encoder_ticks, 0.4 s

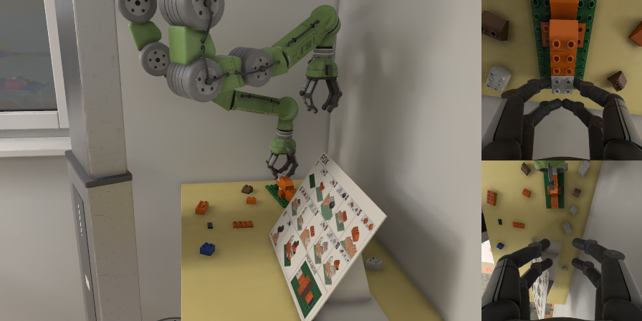R joints -10 1 82 34 109 160 133, 540 -120 360, 0 -1 -100, 97 -23 0, 33, tips 18 -25 146, 18 24 145, -18 24 145, -18 -24 146. L joints -15 17 32 28 20 -93 30, 563 106 64, 2 13 -99, -97 24 1, 30, tips 18 23 146, 18 -23 146, -18 -7 142, -18 8 142. Torso joints 822. Base. Camera -350 -1169 654, 48 82 -33, 87 -50 1
1934,2063,2978,2434,3286,3866,3557,33,18,-25,146,18,24,145,-18,24,145,-18,-24,146,1882,2241,2414,2372,2281,985,2390,30,18,23,146,18,-23,146,-18,-7,142,-18,8,142,822,0,0,2048

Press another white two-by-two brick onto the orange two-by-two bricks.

2054,2058,3064,2346,3299,3843,3391,38,18,-27,147,18,27,147,-18,27,147,-18,-27,147,1880,2241,2396,2400,2283,974,2397,46,18,32,146,18,-31,146,-18,-25,146,-18,25,146,824,0,0,2048
